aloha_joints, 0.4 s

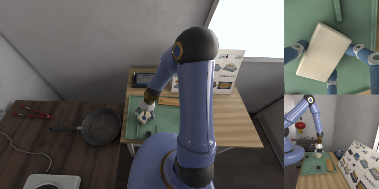R joints -9 33 11 131 20 16 -51, 371 157 36, -4 19 -98, 66 74 12, 62, tips 0 -51 146, 28 17 148, -28 17 148. Torso joints 580. Base. Camera 11 153 773, 56 2 -83, 3 -100 0
[-0.157, 0.585, 0.187, 2.283, 0.356, 0.280, -0.883, 0.44, 0.000, -0.051, 0.146, 0.028, 0.017, 0.148, -0.028, 0.017, 0.148, 0.580, 0.000, 0.000, 0.000]

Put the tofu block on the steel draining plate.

[-0.158, 0.579, 0.185, 2.282, 0.359, 0.285, -0.877, 0.33, 0.000, -0.041, 0.146, 0.025, 0.013, 0.148, -0.024, 0.012, 0.147, 0.580, 0.000, 0.000, 0.000]
